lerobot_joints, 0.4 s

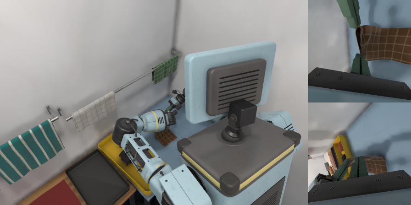R joints 60 15 -23 80 66 -85 -156, 584 -89 144, 14 71 -69, 11 -70 -70, 2. L joints 111 11 -113 98 45 -69 10, 553 -1 138, 64 -4 -77, -76 6 -64, 2. Torso joints 463. Base. Camera -122 456 1099, 60 -39 -70, -52 -85 2
{"right_j1.pos": 59.7, "right_j2.pos": 15.0, "right_j3.pos": -22.9, "right_j4.pos": 79.9, "right_j5.pos": 66.4, "right_j6.pos": -85.1, "right_j7.pos": -156.0, "right_grip.pos": 2, "left_j1.pos": 110.8, "left_j2.pos": 10.9, "left_j3.pos": -113.4, "left_j4.pos": 98.0, "left_j5.pos": 44.9, "left_j6.pos": -68.6, "left_j7.pos": 10.0, "left_grip.pos": 2, "t1.pos": 463.5, "forward.pos": 0.0, "left.pos": 0.0, "turn_left.pos": 0.0}

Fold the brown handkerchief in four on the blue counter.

{"right_j1.pos": 64.7, "right_j2.pos": 11.9, "right_j3.pos": -23.8, "right_j4.pos": 68.1, "right_j5.pos": 65.9, "right_j6.pos": -82.4, "right_j7.pos": -161.7, "right_grip.pos": 3, "left_j1.pos": 109.1, "left_j2.pos": 10.8, "left_j3.pos": -113.6, "left_j4.pos": 91.0, "left_j5.pos": 45.1, "left_j6.pos": -63.9, "left_j7.pos": 5.6, "left_grip.pos": 4, "t1.pos": 463.1, "forward.pos": 0.0, "left.pos": 0.0, "turn_left.pos": 0.0}
